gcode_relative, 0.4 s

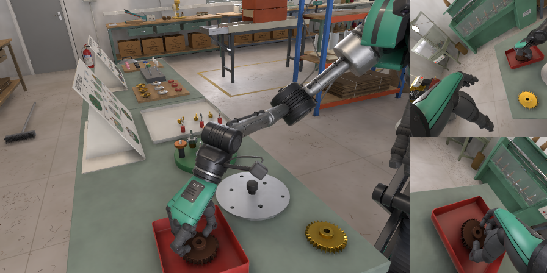R 665 -260 14, 1 0 -100, 99 13 1, 23, tips 16 21 106, 17 74 108, 6 43 74, -10 40 66, -21 39 59. L 461 1 263, 0 0 -100, -100 0 0, 96, tips 15 12 123, 21 -106 124, 4 -106 125, -13 -107 122, -28 -104 102. Camera 891 87 468, -54 -71 -46, -77 63 -6

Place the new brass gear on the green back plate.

T1 G91 G1 X-46.0 Y31.2 Z28.0 A-0.2 B0.4 C3.1 S24.1
